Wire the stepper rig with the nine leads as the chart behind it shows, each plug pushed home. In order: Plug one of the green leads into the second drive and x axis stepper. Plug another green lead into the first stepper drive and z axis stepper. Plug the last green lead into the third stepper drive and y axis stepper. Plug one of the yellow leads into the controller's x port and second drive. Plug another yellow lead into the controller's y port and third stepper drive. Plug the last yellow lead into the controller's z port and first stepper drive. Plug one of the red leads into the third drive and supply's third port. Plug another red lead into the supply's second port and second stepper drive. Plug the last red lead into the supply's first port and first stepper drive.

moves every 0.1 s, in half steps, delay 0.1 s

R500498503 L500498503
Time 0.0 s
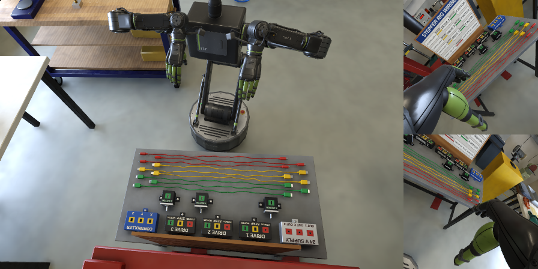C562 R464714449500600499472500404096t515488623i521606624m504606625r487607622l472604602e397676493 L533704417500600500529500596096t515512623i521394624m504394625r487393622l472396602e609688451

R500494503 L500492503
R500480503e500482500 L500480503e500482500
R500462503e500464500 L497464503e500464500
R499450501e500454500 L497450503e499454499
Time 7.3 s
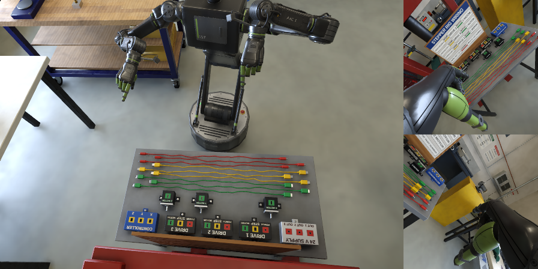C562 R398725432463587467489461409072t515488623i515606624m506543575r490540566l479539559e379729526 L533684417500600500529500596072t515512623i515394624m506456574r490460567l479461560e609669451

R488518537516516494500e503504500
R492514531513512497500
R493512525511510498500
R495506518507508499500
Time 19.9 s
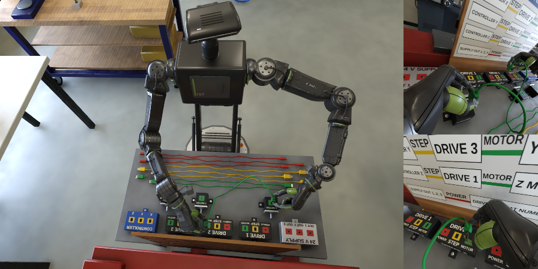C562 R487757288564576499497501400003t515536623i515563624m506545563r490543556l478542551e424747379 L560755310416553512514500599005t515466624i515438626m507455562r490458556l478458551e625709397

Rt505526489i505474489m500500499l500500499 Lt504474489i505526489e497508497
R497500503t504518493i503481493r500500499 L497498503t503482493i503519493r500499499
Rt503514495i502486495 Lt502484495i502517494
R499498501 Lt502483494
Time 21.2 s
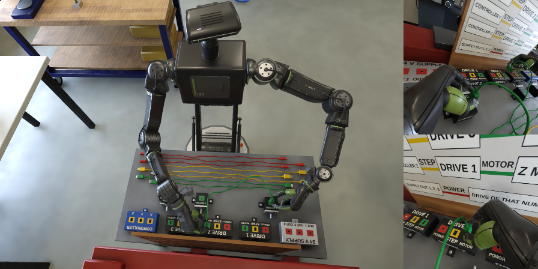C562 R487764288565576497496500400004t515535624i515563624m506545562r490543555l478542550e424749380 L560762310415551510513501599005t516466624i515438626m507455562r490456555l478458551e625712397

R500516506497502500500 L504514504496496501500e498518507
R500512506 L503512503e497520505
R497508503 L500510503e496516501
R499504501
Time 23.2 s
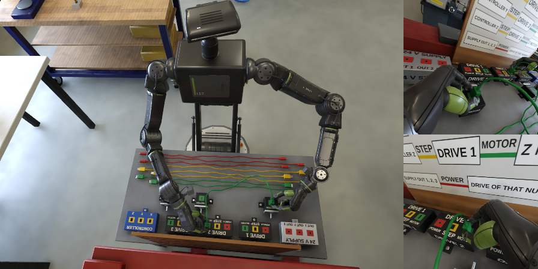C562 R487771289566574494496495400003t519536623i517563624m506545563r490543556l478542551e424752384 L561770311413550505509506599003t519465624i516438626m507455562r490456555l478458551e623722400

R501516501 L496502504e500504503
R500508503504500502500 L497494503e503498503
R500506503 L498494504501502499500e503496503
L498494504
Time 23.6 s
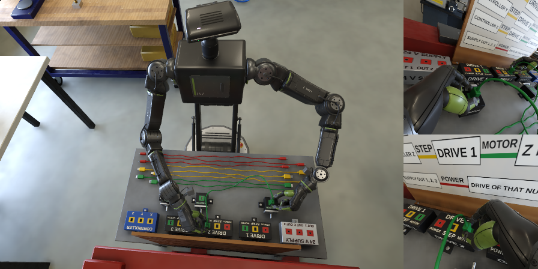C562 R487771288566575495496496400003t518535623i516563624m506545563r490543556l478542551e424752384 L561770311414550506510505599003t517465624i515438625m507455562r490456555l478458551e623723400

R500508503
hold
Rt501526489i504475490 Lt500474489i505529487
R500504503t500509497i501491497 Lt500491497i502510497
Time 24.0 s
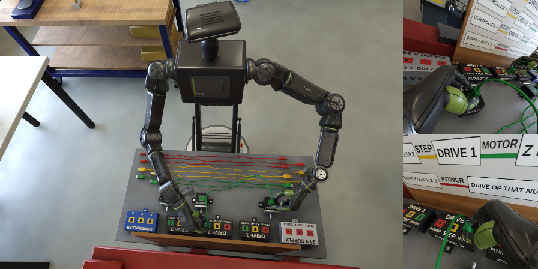C562 R487771288566575495496496400003t518535623i516563624m506545563r490543556l478542551e424752384 L561769311414551506510505599003t517465624i515438626m507455562r490456555l478458551e623722400

R500500503t500499500i501501500 Lt500501500i499499500
R500500503t500497500i501503500 Lt500503500i499497500
Rt501496500i501504500 Lt500505500i499496500
Rt500497500 Lt499509500i500494499m500501505r500502504l500502504
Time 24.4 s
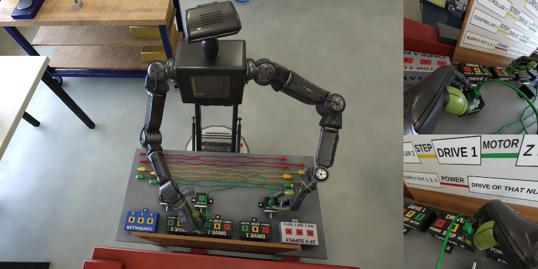C562 R487771288566575495496497400007t518533624i516565624m506545563r490543556l478542551e424752384 L561769311414550506510505599007t517467624i515435626m507455562r490456555l478458551e623722401

R497494503i500501500 L503494503t499507500i500496499m500501504r500503506l500501503
R484480503t498495500i499499500m500499505r500498503l501498502 L520484501t499504500i500499500m500501508r500502507l501502505e502500506
R471466504i499500501m500499506r500497504l501497503 L540470500t499501500i500501500m500501507e505498512
R466450506501500501500t498496501m500500506r500498507l500498505 L546446504499500496500m500500506r500501504l500500502e512486519
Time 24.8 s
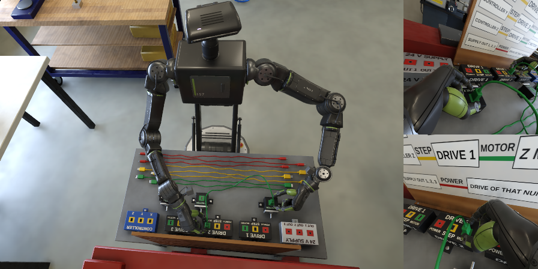C562 R485769289566575495496497400012t517528624i516567624m506544566r490542558l479540552e423752384 L564767311414550506510505599016t516475624i515430625m507457569r490459562l478460555e623722401

R465438509500500503500t498498501m500500503 L548424509499500490500m500500502r500500502l500500502e518468524
R468428512500500506500m500500502r500499503l500500502 L546410513499500487500i500501500m500500502r500500502l501501502e523448523
R469422517501500507500i499500500m500500502r500500502l500500502 L542408514498500483500l501501503
R467420523502500511500m500500502r500500502 L536426514497500473500
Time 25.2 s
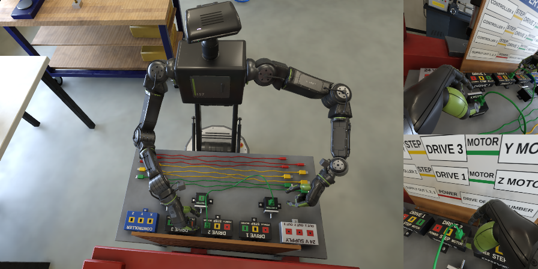C562 R479755291563577495496497400016t515525625i516568625m506544570r490540564l478539556e417748382 L575751312418557506510505599016t515475624i515431625m507457573r490459565l479461558e627715406

R463428533502498517500m500500502 L527456516499500466500
R456446544503498521500m500500502r500500501l501500502 L519478515498500464500
R450466555503500527500m500500502r500500501 L515490514497500463500
R449486561505500530500 L509500513498500462500
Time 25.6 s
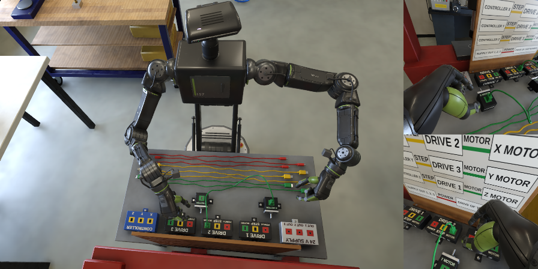C562 R470742298552585496496498400016t515525625i515568625m507544573r490540565l479539559e410741381 L582744315435576504511503599016t515475624i515431625m507457574r490459566l479461560e630704411

R451494562505500530500m500500501 L508504512498500462500
R452500561504500531500 L506506510498502464500
R452502561504498531500 L505508512498502462500
R452500561505498530500 L505510514498500462500
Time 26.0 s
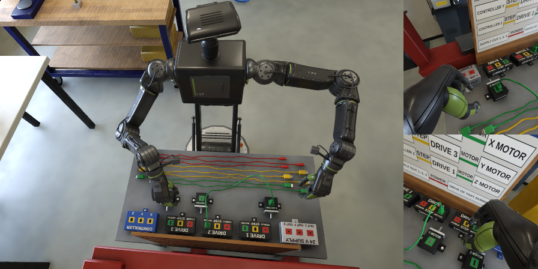C562 R458741312531595498495499400016t515525625i515568625m507544574r490540566l479539559e401738384 L585746317458591503512502599016t515475624i515431625m507457574r490459566l479461560e631701412

R452500561505500530500 L505510512497500463500
R451502562504500531500 L505510512498500462500
R452504561504500531500 L505510512498500462500
R454506557505500530500 L505510512498500462500
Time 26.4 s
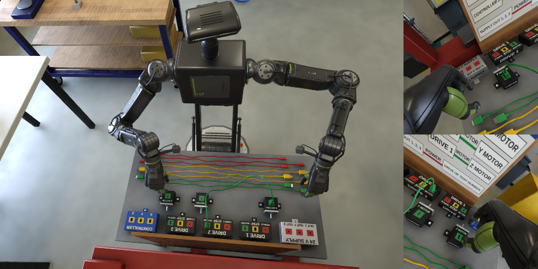C562 R447742325508600500495501400016t515525625i515568625m507544574r490540566l479539559e393734389 L587749319486599502512500599016t515475624i515431625m507457574r490459566l479461560e631701412

R457508548505500530500 L505510512498502462500
R460514543505500530500 L505510512497500463500
R464518535504500531500 L505510512497500463500
R470526526504500531500 L505512512498500462500
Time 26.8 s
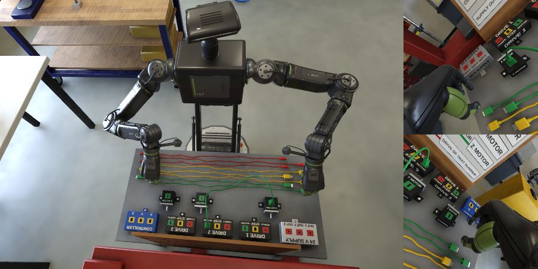C562 R437745335485599503494503400016t515525625i515568625m507544574r490540566l479539559e387731393 L590752321514599500511499599016t515475624i515431625m507457574r490459566l479461560e630703409

R475530517505500530500 L505514512498500462500
R478536511505500530500 L506518510498500462500
R481538506502500530500 L506520510499500463500
R484546503504500531500 L505526512499500463500
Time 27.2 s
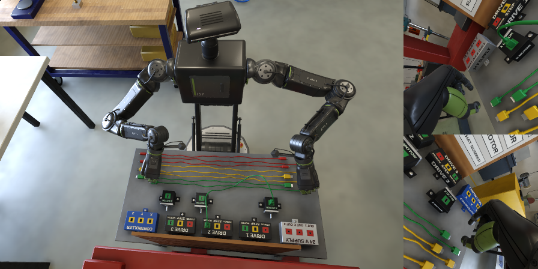C562 R431752338463593506493504400016t515525625i515568625m507544574r490540566l479539559e387731393 L593755323541591499510497599016t515475624i515431625m507457574r490459566l479461560e628708405

R487552503504500531500 L505534512498502462500
R491564502502500530500e514514495 L502548509498502462500
R496572504503500527500e517518495 L499560508497500463500
R499564501501500523500 L497560505498500467500
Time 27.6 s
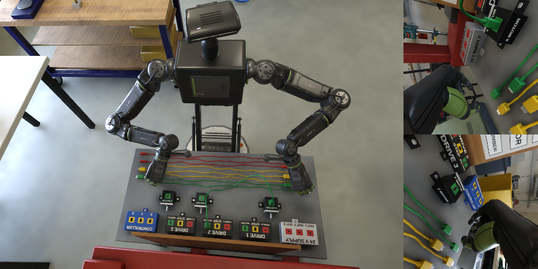C562 R428764338443582509492505400016t515525625i515568625m507544574r490540566l479539559e389734392 L595764325565576497510495599016t515475624i515431625m507457574r490459566l479461560e625715400

R500550503502500517500 L497552503499500474500e477536477
R500526503 L499528501
L499508501499500496500
L497498503
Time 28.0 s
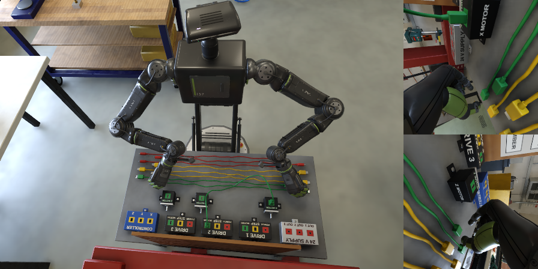C562 R428773338435575510491505401016t515525625i515568625m507544574r490540566l479539559e393737392 L595773325575566497508495600016t515475624i515431625m507457574r490459566l479461560e621722396

hold
R499500501500498500500 L501498501
R496508504500492500500 L508512501
R490518506500484500500 L517524501
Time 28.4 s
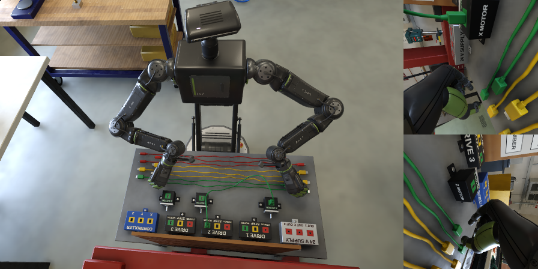C562 R428773338435575509492505400016t515525625i515568625m507544574r490540566l479539559e393737392 L595773325575566497509495600016t515475624i515431625m507457574r490459566l479461560e621723396

R490524506500486500500 L514526504500502500500
R493526507500492500500 L505522503
R497520503499496499500 L501518501
R497510500 L499514501
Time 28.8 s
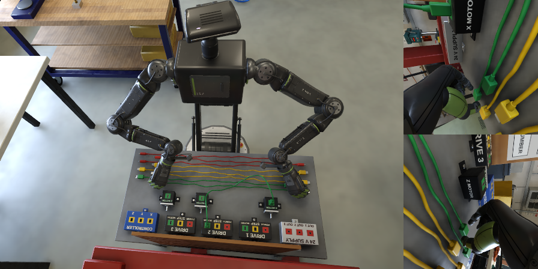C562 R426778339434575504501506400016t515525625i515568625m507544574r490540566l479539559e389737396 L598778325575566496509495599016t515475624i515431625m507457574r490459566l479461560e621723397

R499504499 L499506501
R499500499
R500500497
R499502496
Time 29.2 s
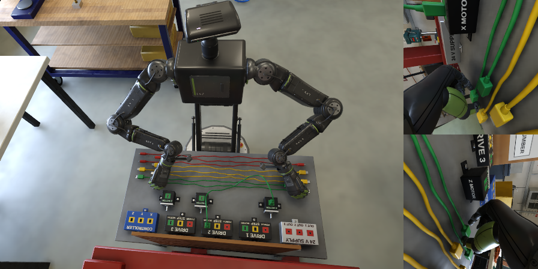C562 R426780338435576503501505400016t515525625i515568625m507544574r490540566l479539559e389738397 L597781325575566496509495599016t515475624i515432625m507457574r490459566l479461560e621724397

R499502499
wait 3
Ri501501500
R500500503
hold
hold
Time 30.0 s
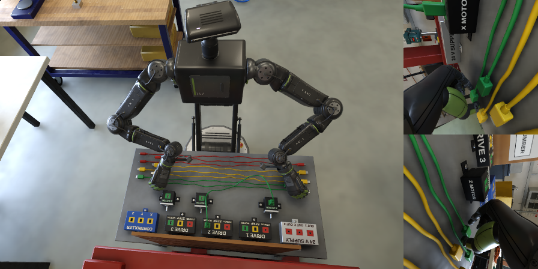C562 R426780337435576503501505400016t515525625i515568625m507544574r490540566l479539559e390738396 L598781325575566496510495599016t515475624i515432625m507457574r490459566l479461560e621724397

Rt500506500i500496500 Lt500496500i500504500
hold
Rt500506500i500495500 Lt500496500i500505500
Rt500505500i501494500 Lt500496500i500505500
Rt500505500i501494500 Li501505500
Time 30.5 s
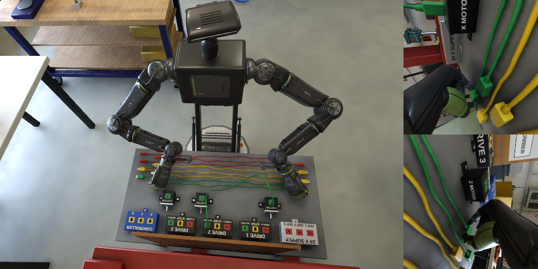C562 R426780337435576503501505400009t515531625i515566626m507544574r490540566l479539559e390738396 L598781325575566496509495599009t515471624i515436625m507457574r490459566l479461560e621724397

Rt500505500i501493500 Lt500496500i501505500
Rt500507498i501491498 Lt500494498i501507498
Rt502521491i504478491m500500498r500500498l500501498 Lt502480493i504520492m500500498r500500498l500499498
Rt504533484i507466483m500500497r500500497l500500497 Lt504469486i506530484m500500497r500500497l501500497
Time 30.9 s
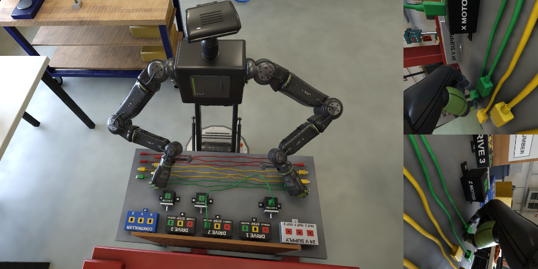C562 R426780337435576503501505400005t515534625i515563626m507544574r490540566l479539559e390738396 L598781325575566496510495599006t515469624i516439626m507457574r490459566l479461560e621724397

Rt505536481i508464481m500500497r500500497 Lt502477491i503523490m500500497l501500497
R498496504m500500497r500500497l501500498 L498496504m500500497r500500497l501500497
R498478510m500500497r500500497l501501498 L499476508t502485495i502515494m500500497r500500497
R500456518t504532484i507466483m500500497r500500497l501501498 L499454520500500503500m500500497l500500498
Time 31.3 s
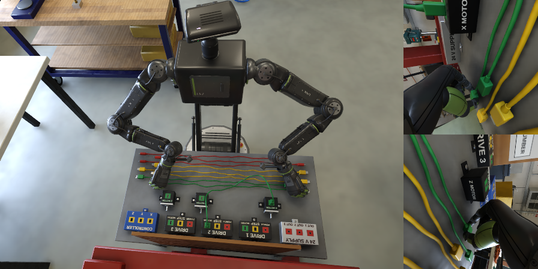C562 R426780338435576503501505400003t515535624i515562626m507544570r490540562l479539556e390738396 L598780325575566496510495599004t515468624i517440625m507457570r490459562l479461556e621724397

R507450547499500496500t503525490i505474489m500500497r500500497l500500498 L502448551501500504500m500500497r500500497l500500498
R514454576499500493500t501517494i503481493m500500497r500500497l500500498 L505456581500500506500m500500497l500500498
R514456576499500490500t502518494i504480493m500500497l500500498e482486510 L502460587501498507500t503483495i503517494m500500497r500499497l500499498
R512454562499500487500t502523491i504477491m500500497r500501498l500501498e474446486 L500460575501498510500t503480493i504521492m500500497
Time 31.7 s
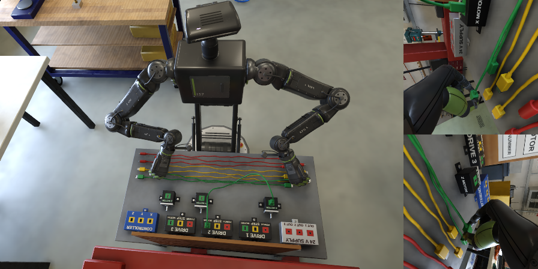C562 R428771347437578502502504400004t515535624i515562626m507544566r490540559l479540554e387736399 L598771335573568496510495599005t515468624i516439625m507457567r490460559l479461553e626716404

R509452540500502482500t503529488i505472488m500500497e469414474 L491454553502498514500t504474490i505525489m500499498l500499499
R503442513500504473500t504532485i506469485m500501498l500501499e466418492 L475442517504498526500t504471487i505529486m500499498r499499499l500499499
R502436490502504466500t505535483i507466483r499501499l500501499e465440515 L460432488504500534500t504468485i505531484
R501436477502502463500e469454525 L452430473503500537500t504468485i506531484m500499499l500499499
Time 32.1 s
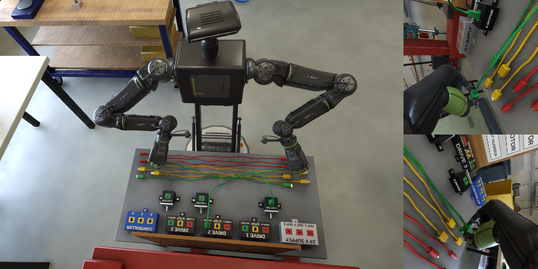C562 R431759355451587502502503400004t515535624i515562625m507545563r491541557l479541551e380722397 L594760345562579497510495599005t516467624i516440625m507456563r490458557l478459551e630706411

R500442473499502463500t503527488i505472488r500501499l500501499 L448434466503500537500t503476490i505525489m500499499r500499499l500499499
R502452472499502463500t503521492i504479492m500500499r500501499 L445442458503500537500t502484494i502517493m500499498r500499498
R505462469499502463500t502517494i503482494 L441452451503500537500t502486496i503515495m500500499r500499499
R509470468497502463500t503520493i503479492r499502499 L437464444503500537500
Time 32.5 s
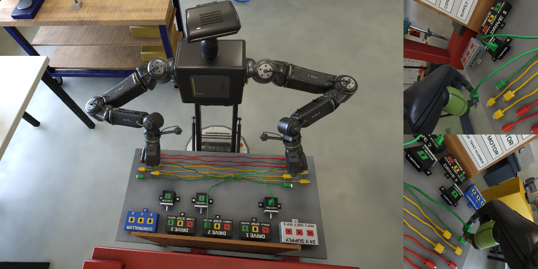C562 R432748349477597503501503400004t515535624i517563626m507545562r490542556l478542550e374714402 L582747337538593499512496599006t516468624i516440625m507454562r490457555l478458550e629705408

R509474468497502463500t503524490i503475489m500500501 L433476436503500537500t502485495m500500501e473526439
R508478466499502463500t504528488i504471487r500501500e490500522 L429482432503500537500e467526436
R508482466498502464500t505531485i502468484 L429486432502498536500
R511488467498502464500t506526489i501474488 L429488432502498536500
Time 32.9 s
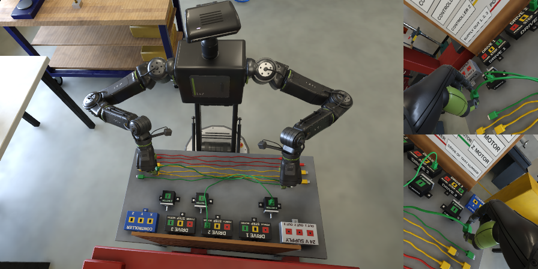C562 R436744341504600502501502400004t513535624i517562626m507545563r490543555l478542550e372712407 L566743323511599503513496599006t516468624i516439625m507455562r490457556l478458550e623711394

R511488467497504463500t506519493i503481493m500500499 L429488432502500536500t502484495i502517494
R511492467497504463500t505522491i503478491 L429490432502500536500t503480493i503521492
R511494467498502464500t505527489i503474489 L431490431501500537500t503476490i504524489
R511498467499502463500t503521492i503480492 L431490431501500537500t504473488i505527487
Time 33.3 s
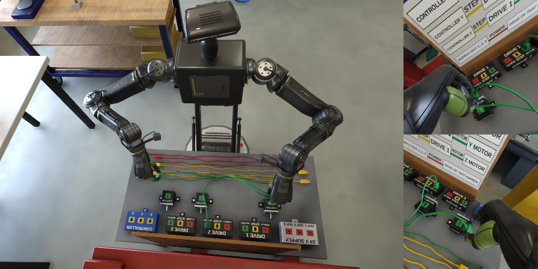C562 R439742334531595500499501400004t516534624i515562625m507545562r490543556l478542550e371713411 L549741307484599506514497599006t516468624i517440625m507455562r490457556l478458550e614717381

R509502468497502463500t502518494i501483494 L433494433502498536500t504469486i506530485
R509510468497502463500t504521492i500479492m500500501 L439506437502498536500t505466484i507533482
R506520471498502464500 L451524445501500537500
R505538472498502464500t503518494i503483494 L469550456501500537500
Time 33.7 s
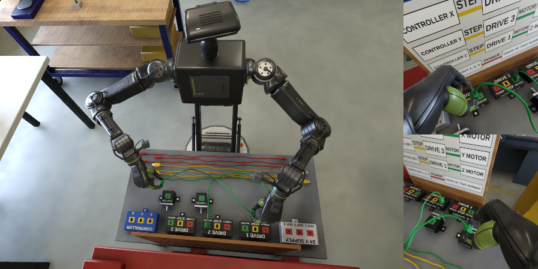C562 R442743326556583499498500400004t516534624i515562625m507545562r490543556l478542550e371717412 L534741293458590508514498599005t516467624i516440625m507455562r490457556l478458550e602723372

R500558476499504466500t503521492i504480492 L484572466502498536500
R498572483499504472500t503525490i505476490 L497584479502498530500
R498570489497502479500t503529488i505472488 L504580489500498521500
R499558496t504532485i500468484 L504566496499498511500e492528512
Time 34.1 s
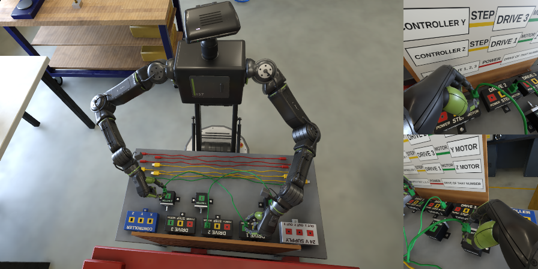C562 R443756321573568498497500400003t515535624i526561626m507545563r490543556l478542550e373724414 L530756285437577510514499599005t516467624i516440625m507455562r490457556l478458550e596733372

R500540500500500497500t509533483i497465481 L503542500
R501518504t512534483i505465482 L501518501t504468485i507531484
Rt511527488i504473488m499500499 Lt503475490i505524489
Rt507519493i502481493r500500499 Lt502484494i503517493m500500499r500499499
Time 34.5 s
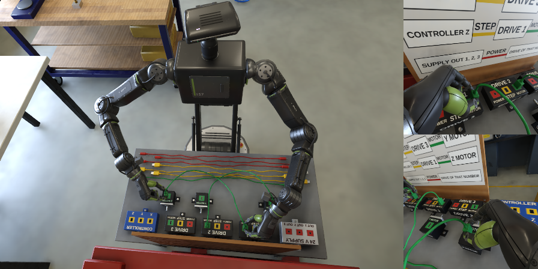C562 R443763320576565498497500400004t516535624i515562625m507545563r490543556l478542550e375729415 L530764285435575509514500599005t516467624i516440625m507455562r490457556l478458550e595737374

R501498501t502517494i503483495 Lt502486495i503515494
Rt498517494
Ri503482494m500500501 Lm499500501
R503496500 L503498503
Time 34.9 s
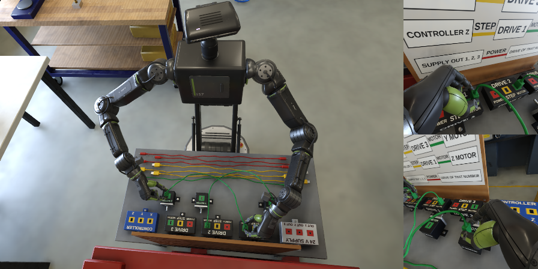C562 R443763320575566498497500400004t520535624i515563626m506545562r490543555l478542550e375729415 L530764285435575509514500599006t516468623i516440625m507455561r490456555l478458550e595737374

hold
L503498503
hold
Rt498516494r500500501
hold
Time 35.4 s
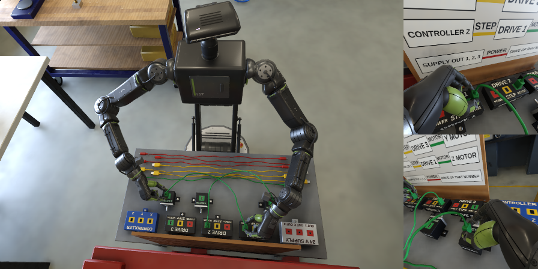C562 R443763320575566498497500400004t519535624i515563626m506545562r490543555l478542550e375729415 L530764285435575509514500599006t516468623i516440625m506455562r490456555l478458550e595737375

hold
hold
hold
hold
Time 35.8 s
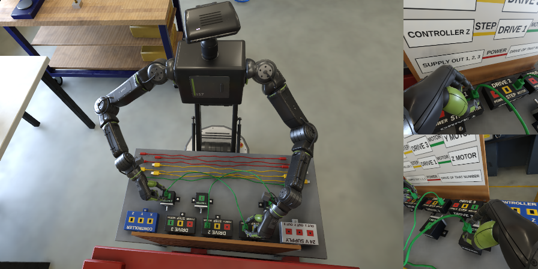C562 R443763320575566498497500400004t517535624i515563626m506545562r490543556l478542550e375729415 L530764285435575509514500599006t516468623i516440625m506455562r490456555l478458550e595737375

hold
hold
R501502504492502499500 L503504500497496503500
R500506506486504499500 L503510500496494504500
R499508508486504499500 L504512502497494505500
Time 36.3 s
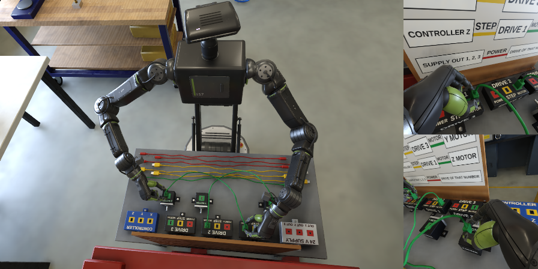C562 R443763320575565496496498400004t517535624i515563626m506545562r490543556l478542550e375729415 L530764285434575508512501599006t516468623i516440625m506455562r490456555l478458550e596737375

R501506507489504499500 L503508500498494504500
R501508504 L501508501499496501500
R500508503e500498497 L500506503
R500504500 L500504503
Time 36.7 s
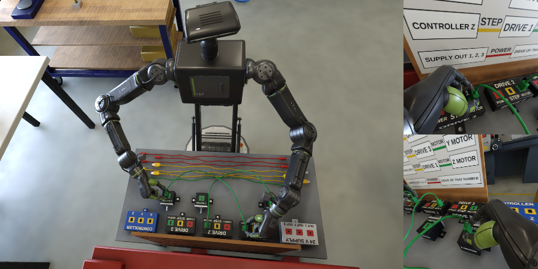C562 R443765321576564489494490401004t517535624i515563626m506545562r490543556l478542550e374730418 L531767284432574504508503600006t516468623i516440625m506455562r490456555l478458550e596739377

hold
hold
hold
R501504501500498500500 L500506503t502483495i502517494r500500501
